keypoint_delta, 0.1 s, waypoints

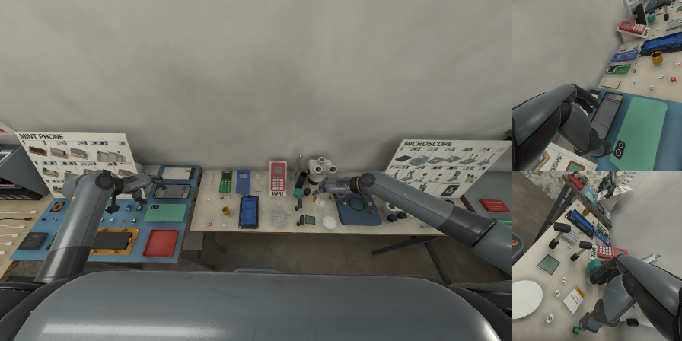R 307 677 333, 0 98 18, -95 -6 30, 55, tips 17 -2 123, 28 95 125, 6 44 75, -13 40 67. L -413 620 309, 0 100 1, -58 1 -82, 66, tips 17 -5 124, 27 -88 125, 6 -88 125, -13 -41 67. Base. Camera 757, 0 83 56, 100 0 0

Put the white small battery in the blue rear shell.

R495502503483498484541503497t500518484i499483484m500500500r500500500 L500500500498501497505500503t500501500i500500500m500500500r500500500 B501500500
